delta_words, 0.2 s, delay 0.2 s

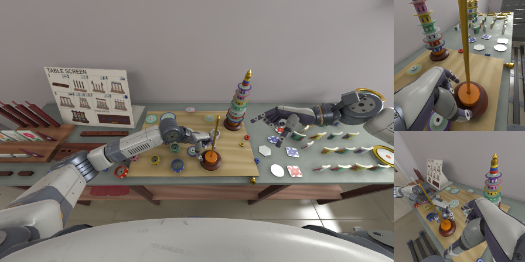R 237 359 279, -66 66 -35, -46 0 89, 72, tips 15 -12 123, 15 105 124, 7 44 75, -10 40 67, -21 39 60. L 49 540 296, 33 88 -34, -71 -1 -71, 49, tips 15 -3 124, 15 -91 126, 6 -44 74, -10 -40 66, -21 -40 58. Base. Head 0 52. Camera 600, 0 79 62, 100 0 0

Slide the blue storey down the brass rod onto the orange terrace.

R right 0t500500500i500500501m500500500r500500500l500500500 L left 78 up 20 near 11 ccw 7t500500500i500500500m500500500r500500500l500501501 B500500500 E500500
